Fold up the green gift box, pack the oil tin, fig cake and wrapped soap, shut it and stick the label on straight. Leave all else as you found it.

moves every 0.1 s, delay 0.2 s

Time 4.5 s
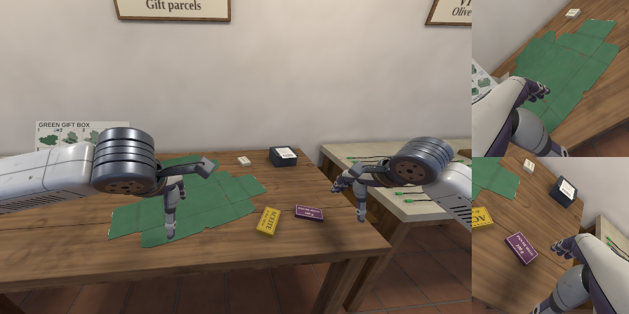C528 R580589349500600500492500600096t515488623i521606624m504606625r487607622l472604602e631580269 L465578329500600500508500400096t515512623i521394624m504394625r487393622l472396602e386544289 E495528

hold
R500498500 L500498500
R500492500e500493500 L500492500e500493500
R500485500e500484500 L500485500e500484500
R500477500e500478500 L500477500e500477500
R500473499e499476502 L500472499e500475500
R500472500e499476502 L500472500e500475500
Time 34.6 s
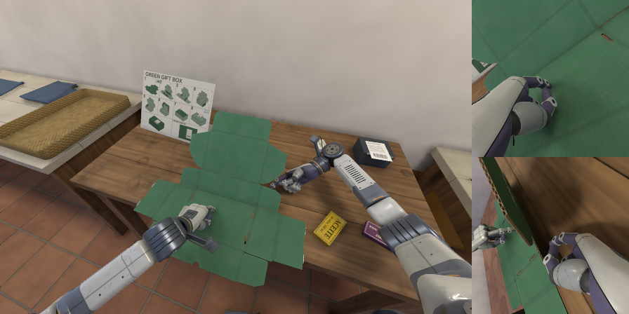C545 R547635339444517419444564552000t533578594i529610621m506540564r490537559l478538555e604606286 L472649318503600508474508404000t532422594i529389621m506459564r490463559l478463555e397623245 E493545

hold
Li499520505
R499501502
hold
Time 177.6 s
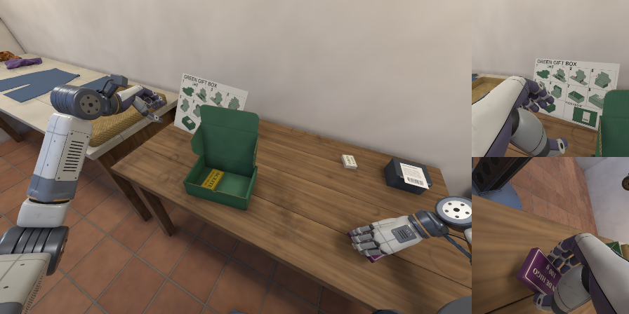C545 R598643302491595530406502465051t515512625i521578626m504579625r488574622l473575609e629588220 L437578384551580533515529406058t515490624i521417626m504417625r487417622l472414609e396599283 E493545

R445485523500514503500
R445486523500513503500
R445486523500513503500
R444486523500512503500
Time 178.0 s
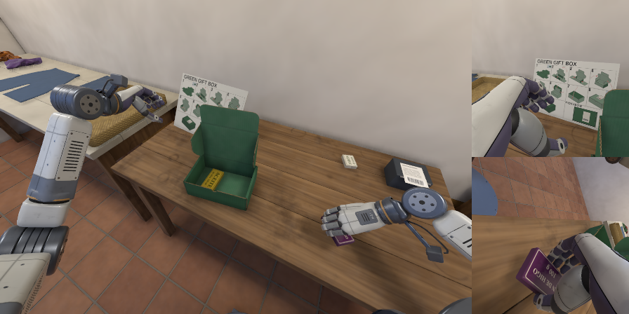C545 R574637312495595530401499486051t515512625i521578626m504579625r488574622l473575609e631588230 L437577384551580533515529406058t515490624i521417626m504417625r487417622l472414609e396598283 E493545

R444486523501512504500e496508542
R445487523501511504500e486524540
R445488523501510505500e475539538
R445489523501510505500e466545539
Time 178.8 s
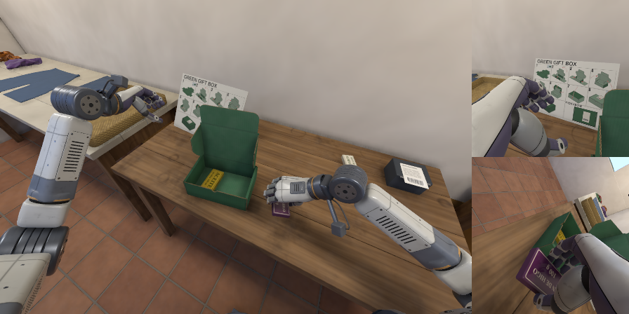C545 R530628331495594533402489515051t515512625i521578626m504579625r488574622l473575609e615608263 L437578384551580533515529405058t515490624i521417626m504417625r487417622l472414609e396598283 E493545

R447495526501507502500
R447497528501507502500
R447498529501506501500
R448501532501506499500
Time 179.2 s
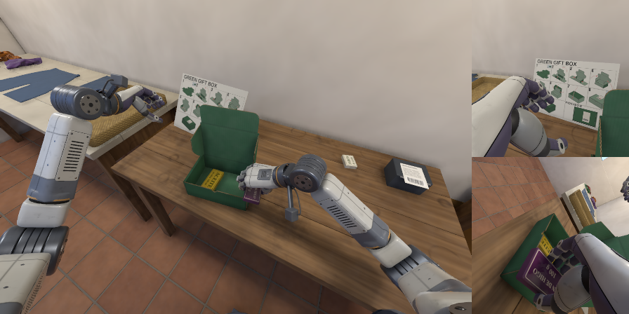C545 R509626342495594534404486525051t515512625i521578626m504579625r488574622l473575609e594618278 L437578384551580533515529406058t515490624i521417626m504417625r487417622l472414609e396598283 E493545

R450503534501506497500
R452507536500506496500
R454510538500506494500
R458513539499506492500e455480533
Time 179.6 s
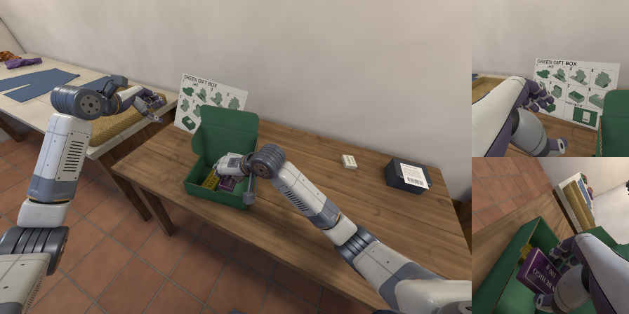C545 R492626353500594535406488532051t515512625i521578626m504579625r488574622l473575609e578620288 L437578384551580533515529405058t515490624i521417626m504417625r487417622l472414609e396598283 E493545

R464515537499505491500t501507500i500497500m500499500e460476531
R477520528499504493500
R488527515499502496500
R497535506
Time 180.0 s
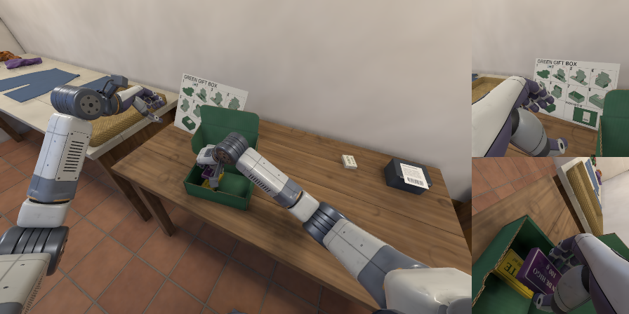C545 R476631368513594533408499539051t515513625i521579626m504579625r488574622l473575609e559613301 L437578384551580533515529406058t515490624i521417626m504417625r487417622l472414609e396598283 E493545

R500539501
R501534500
R500523500t500504500
R500512500t500501500i500499500m500499500
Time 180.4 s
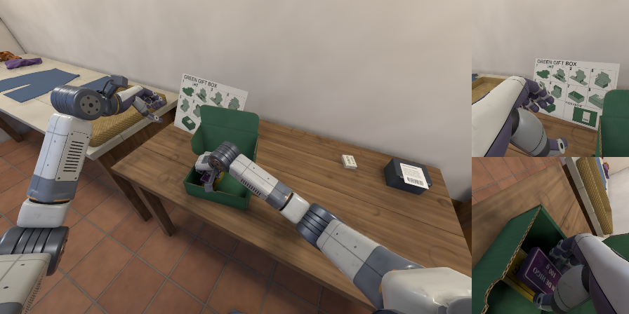C545 R474645371516593532408502540051t516513625i521579626m504579625r488574622l473575609e554614301 L437578384551580533515529406058t515490624i521417626m504417625r487417622l472414609e396599283 E493545

Rt500499500i500501500m500501500r500501500l500501500
Rt500497500i500504500m500504500r500504500l500504500
Rt500495500i500506500m500506500r500506500l500506500
Rt500492500i500510500m500509500r500514500l500512500
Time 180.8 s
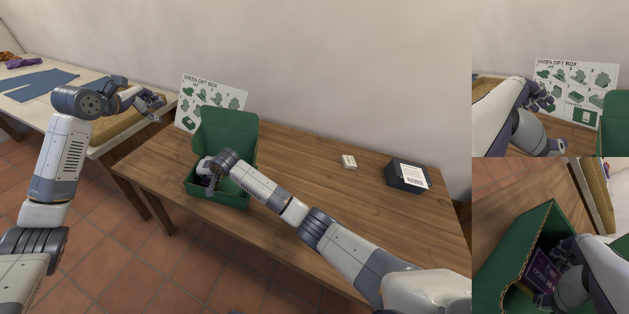C545 R474649371515593532408501540053t516512625i521580626m504580625r488574622l473576609e554615299 L437578384551580533515529406058t515490624i521417626m504417625r487417622l472414609e396599283 E493545

Rt500494500i500507500m500506500r500512500
R500500500
Rt500500499l500503499
Ri500499500
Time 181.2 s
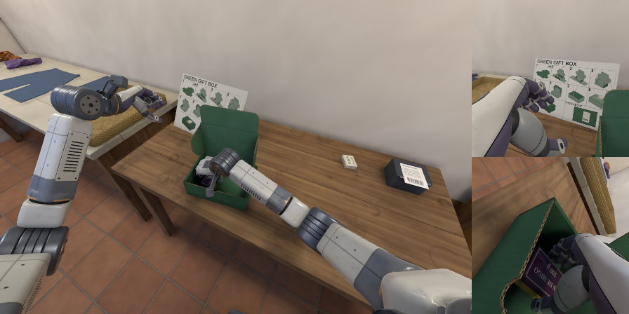C545 R474649371515593532408501540070t516504625i521589626m504588625r488589622l473589609e554616299 L437578384551580533515529406058t515490624i521417626m504417625r487417622l472414609e396599283 E493545

hold
Rt499500500
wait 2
R500487498
R500473496
R501461493
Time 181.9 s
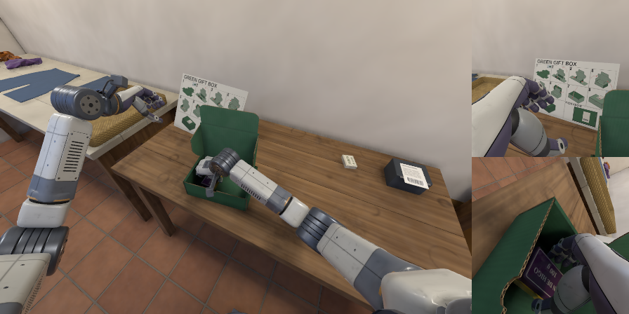C545 R474649370515593532408501540069t515505624i521589626m504588625r488589622l473590609e554616299 L437578384551580533515529406058t515490624i521417626m504417625r487417622l472414609e396599283 E493545

R503460488501500501500t500499500i500501500m500501500r500501500l500502499
R513466478504501503500
R526476469507502505500t500498500i500502500m500502500r500502500l499503499
R537483462508502507500l499504499
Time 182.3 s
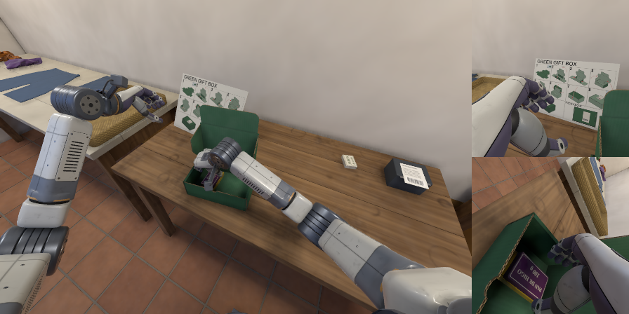C545 R476633365514593534408498540070t515504624i521589626m504589625r488590622l473589609e558614300 L437578384551580533515529405058t515490624i521417626m504417625r487417622l472414609e396599283 E493545

R544483460509503509500t500498500i500502500m500502500r500502500l499505498
R548485463510504509500
R551488467509505509500t500498500i500502500m500502500r500503500l500503499
R554491474508507508500t500498500m500502500
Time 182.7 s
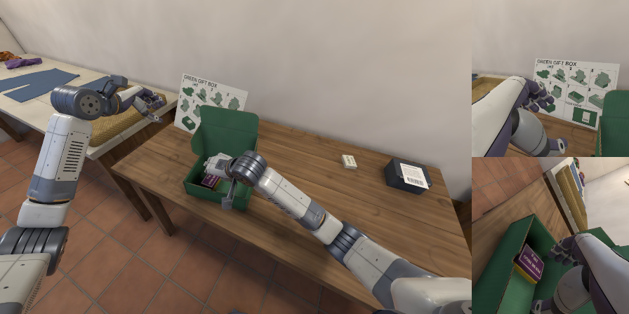C545 R489627353506590544411485542073t515503624i521591626m504591625r488591622l473592608e572620291 L437578384551580533515529406058t515490624i521417626m504417625r487417622l472414609e396599283 E493545

R557494480506508508500t500497500i500503500m500503500r500503500l500502499
R559498488505509507500
R561502494504510506500t500497500i500503499m500503500r500502500l500502499
R560505502502512505500
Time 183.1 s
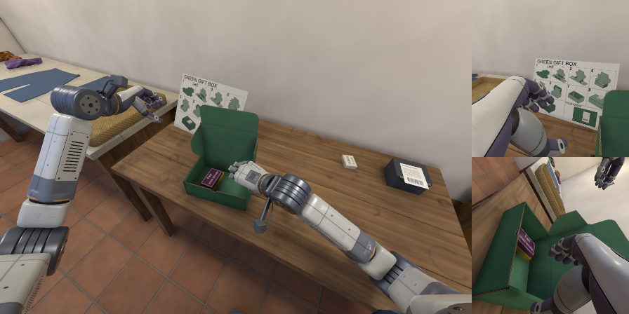C545 R510623343500585553417470548079t515500624i521594626m504594625r488594622l473594607e594622272 L437578384551579533515529406058t515490624i521417626m504417625r487417622l472414609e396599283 E493545

R559507509500513504500t500498500i500502500m500502500r500502500l499505498
R557509515499513504500
R556511519498513503500t500498500i500502500m500502500r500503500l499504498
R555512523497514503500r500502500
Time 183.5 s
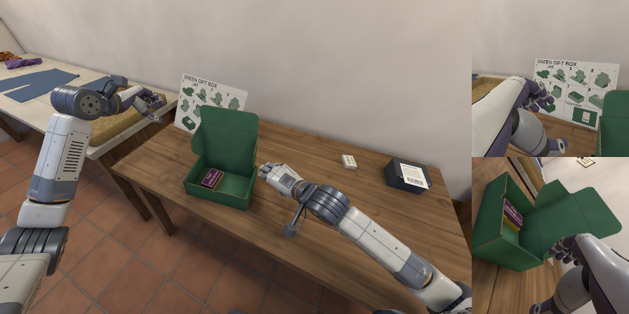C545 R534625344503584555428464560084t515497624i521597625m504596625r488596622l473596607e611614256 L437578384551579533515529406058t515490624i521417626m504417625r487417622l472414609e396599283 E493545

R554513526496514502500t500498500i500502500m500503500r500502500l500502499
R552513528495514501500m500502500
R551513530495514501500t500498500i500502500m500502500r500502500l499504498
R550513531494515500500
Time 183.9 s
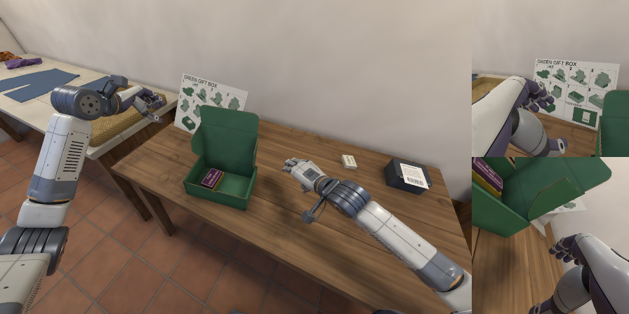C545 R556630353509586550442464573089t514495624i521599625m504599626r488599622l473597606e619608249 L437578384551580533515529406058t515490624i521417626m504417625r487417622l472414609e396599283 E493545

R550513531494515500500t501498500i500502500m500502500r500502500
R549512533493515500500l500502499
R549512533493516500500t500498500i500501500m500502500r500502500l500503499
R549511534493516499500t500499500
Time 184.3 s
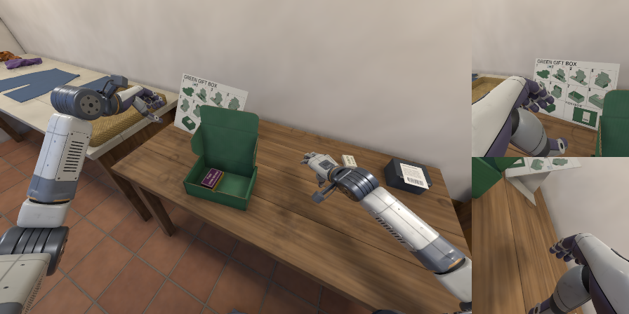C545 R577635365517590540458470586093t515493624i521601625m504601626r488601622l472599605e620606253 L437578384551580533515529406058t515490624i521417626m504417625r487417622l472414609e396599283 E493545

R549511534492516499500t500499500i500501500m500502500r500502500l500502499
R550509534492516498500
R550509534492517498500t500499500i500502500m500502500r500502500l500501499
R549508534492517498500t500499500
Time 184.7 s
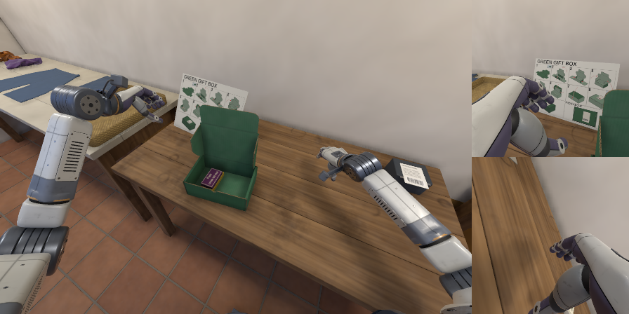C545 R597639378525594525478480596096t515491624i521603625m504603626r487603622l472602604e617606263 L437578384551580533515529406058t515490624i521417626m504417625r487417622l472414609e396599283 E493545

R550506534492518498500t500498499i500502499m500502499r500502500l500502499
R551505533492518497500
R550504531492518496500m500502500r500502500
R546502528493517496500i500504499r500501500
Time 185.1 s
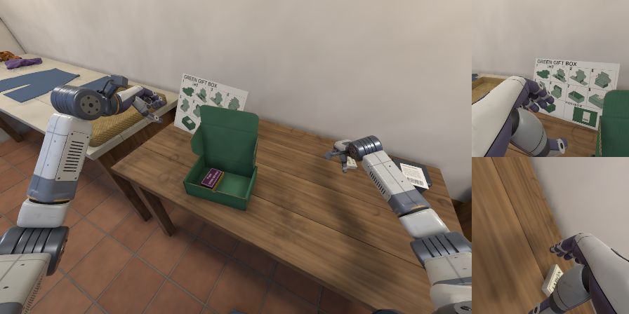C545 R617642390530595508502492600096t515490624i521602626m504604625r487605622l473602604e611604278 L437578384551580533515529406058t515490624i521417626m504417625r487417622l472414609e396598283 E493545

R538500522494514497500t500499500
R523499513496508498500
hold
hold
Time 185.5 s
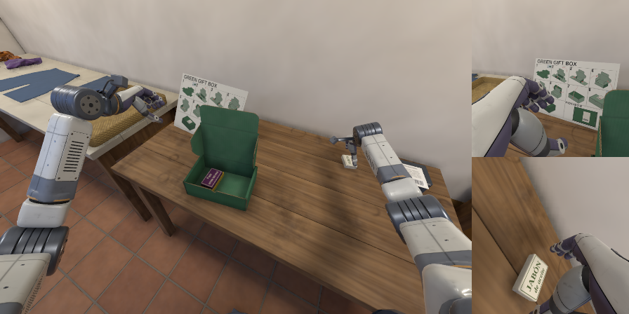C545 R635643399533594490523502597096t515488623i521604625m504606625r487607622l472604602e601594299 L437578384551580533515529405058t515490624i521417626m504417625r487417622l472414609e396598282 E493545

R500500500501500499500
hold
hold
R500510500500498500500t500503501i500498501m500499500r500499500l500499500
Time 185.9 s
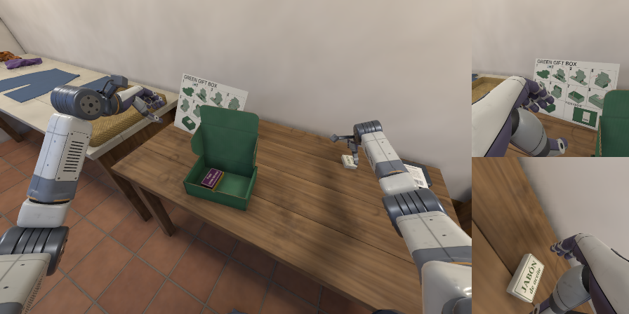C545 R635643400534594490524501597096t515488623i521604625m504606625r487607622l472604602e600594300 L437578384551580533515529406058t515490624i521417626m504417625r487417622l472414609e396599283 E493545

R501519500500497500500t500507502i500496501m500498500r500497500l500498501
R501525499500496500500t500502500i500499500m500499500
R501522500500497500500t500506502i500496501m500496500r500497500l500498501
R500519500500498500500t500501500i500499500m500499500l500499501
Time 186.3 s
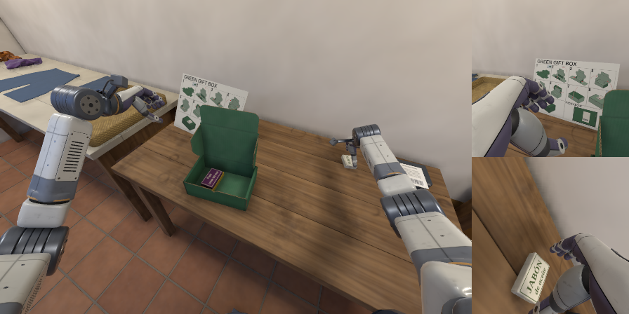C545 R635648400534594491521501598096t515492624i521601626m504605625r487604622l472602603e600595300 L437578384551580533515529406058t515490624i521417626m504417625r487417622l472414609e396599283 E493545

R500515500500499500500t500499500i499500500m500497500l500498501
R500508500i500502500l500499501
R500503500l499500500
hold
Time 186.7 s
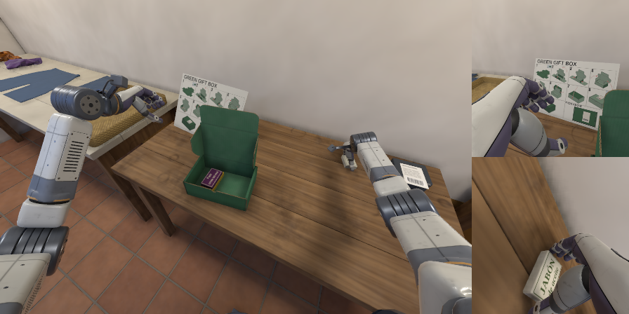C545 R636655400534594492518502598094t515492624i521601626m504602625r487602622l473600604e598596300 L437578384551580533515529406058t515490624i521417626m504417625r487417622l472414609e396599283 E493545

Rt500505500i500495500m500495500r500496500l500498501
Ri500496500l500499500
Rt500504500i500497500m500495500r500496500
Rt500504500i500497500m500495500r500496500
Rt500504500i500496500m500495500r500496500l500495503
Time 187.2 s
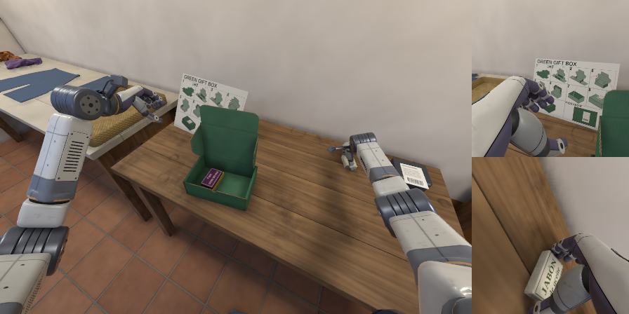C545 R635655400535594492518501598086t515496625i521598626m504598625r488599622l472599605e597596300 L437578384551580533515529406058t515490624i521417626m504417625r487417622l472414609e396599283 E493545

Rt500504500m500495500r500496500l501483505
Rt500504500i500496500m500495500r500495500
Rt500504500i500496500m500495500r500495500l500499501
Rt500504500i500496500m500495500r500495500l500495500
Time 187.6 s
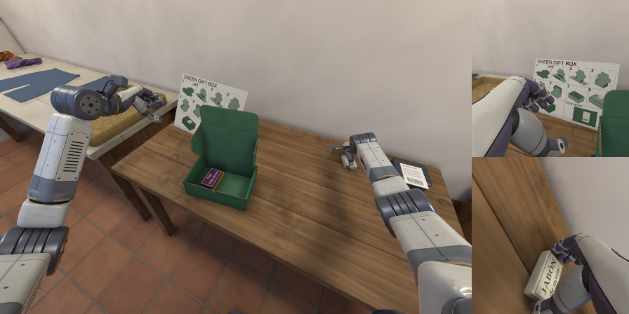C545 R635655400535594492518501598077t515501625i521594626m504592625r488595622l472593608e598596300 L437578384551580533515529406058t515490624i521417626m504417625r487417622l472414609e396599283 E493545

Rt500499500i500496500m500501500r500495500l500496500
Ri500496500m500501500r500495500l500496500
Ri500495500r500495500l500497500
Rr500501500l500496500
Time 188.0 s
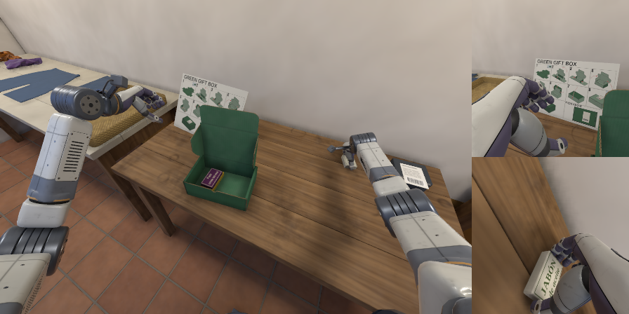C545 R636655400535594492518501598074t515501624i521590625m504590625r488588622l473582610e598596300 L437578384551580533515529406058t515490624i521417626m504417625r487417622l472414609e396599283 E493545

Ri500495500
Rt500503500i500499500m500499500r500499500l500506500
Rt500508501i500497500m500498500r500499500
Rt500512501i500495500m500497500
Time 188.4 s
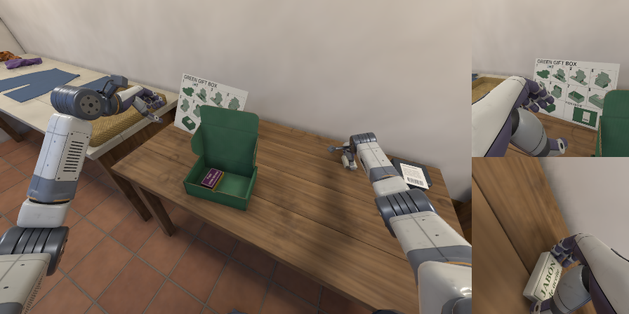C545 R636655400535594492518501598074t515500624i521588625m504590625r487588622l473579609e598596300 L437578384551580533515529406058t515490624i521417626m504417625r487417622l472414609e396599283 E493545

Rt500512501i500494501r500499500
Rt500512500i500493500m500497499r500498500
Rt500511500i500492500m500497500
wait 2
R497492499501499500500
R491484497502497499500
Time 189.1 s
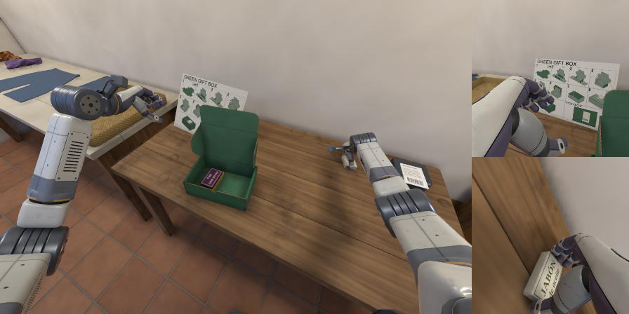C545 R636655400535594492518501598071t515502625i520588625m504589625r487587622l473586610e598596300 L437578384551580533515529406058t515490624i521417626m504417625r487417622l472414609e396599283 E493545

R479479491504493499500
R465480484507488498500
R456481477508485498500
R453481473509483498500
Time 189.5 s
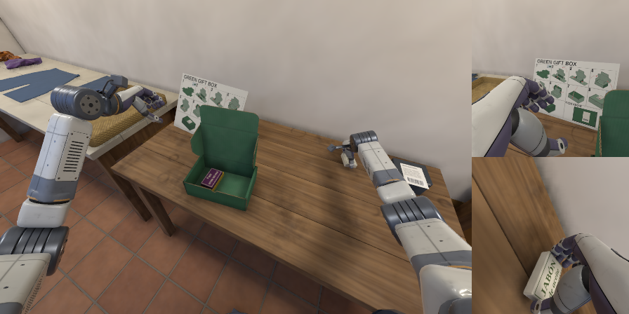C545 R632650398536593496514498599071t515502625i521588625m504589626r487587622l473586610e601599295 L437578384551580533515529405058t515490624i521417626m504417625r487417622l472414609e396598282 E493545

R453481471508483499500
R453481469508483498500
R453481468507483498500
R453482466507482498500e521494467
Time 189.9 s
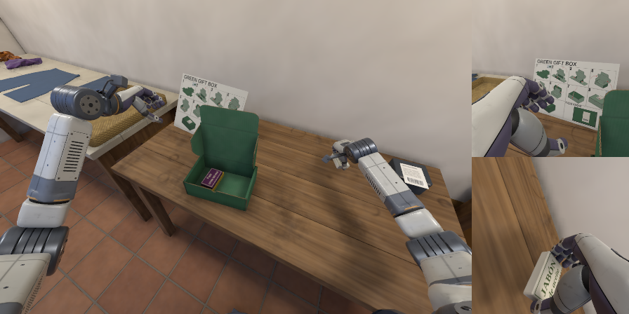C545 R614643390538591515492487599071t515502625i521588625m504589626r487587622l473586610e611606277 L437578384551580533515529405058t515490624i521417626m504417625r487417622l472414609e396599283 E493545

R454483467506482499500e520491471
R454484466506482499500
R454484466505482499500
R454484466505482498500
